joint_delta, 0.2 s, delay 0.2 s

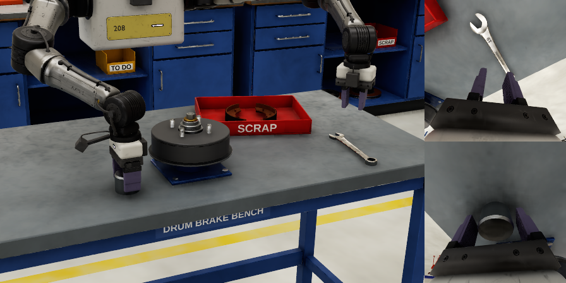R joints 79 27 -96 59 88 -76 -57, 661 -228 29, 0 0 -100, -100 0 0, 74. L joints 102 44 -122 65 108 -72 147, 636 418 132, 1 0 -100, 75 66 1, 34. Torso joints 315. Base. Camera 2049 -641 682, -85 39 -36, 41 91 1

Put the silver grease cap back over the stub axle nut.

R497499500498498503499460 B500500500
